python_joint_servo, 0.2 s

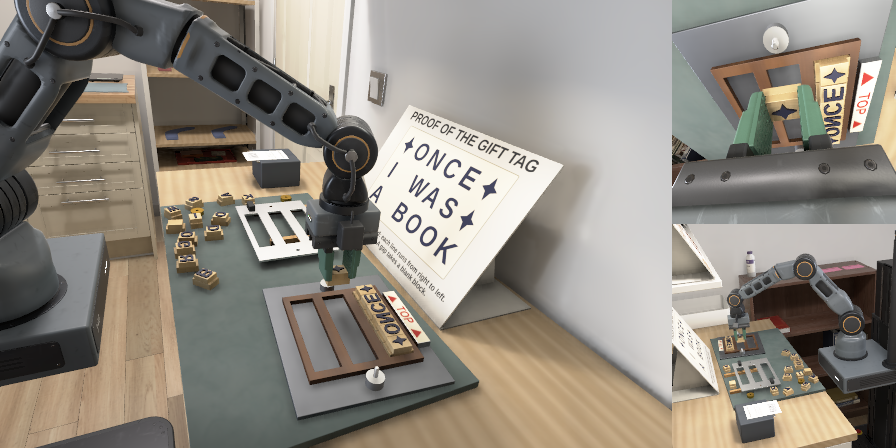R joints 22 32 87 0 61 -106, 532 -187 88, 0 0 -100, 100 -10 0, 27. Torso joints 458. Base. Camera 303 -653 421, 38 81 -45, 92 -39 8
arm.servo_j([0.377, 0.561, 1.519, 0.000, 1.065, -1.850])
arm.gripper.move(0.027)
torso.move(0.458)
base.move(0.000, 0.000, 0.000)

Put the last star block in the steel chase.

arm.servo_j([0.378, 0.569, 1.535, -0.006, 1.035, -1.858])
arm.gripper.move(0.018)
